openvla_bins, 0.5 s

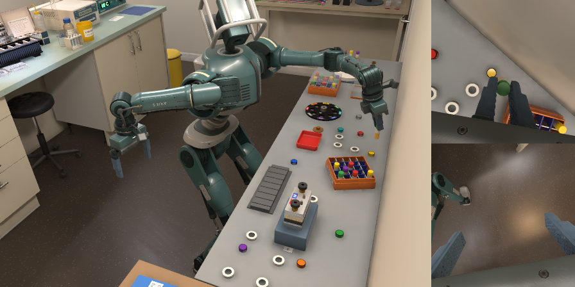R -257 64 1243, 5 83 55, -58 47 -66, 110. L 594 -67 1441, 37 76 54, 7 55 -83, 17. Base. Camera 915, -5 -83 -55

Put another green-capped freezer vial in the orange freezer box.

128 128 128 128 128 128 255 128 128 128 128 128 128 29 129 79 116
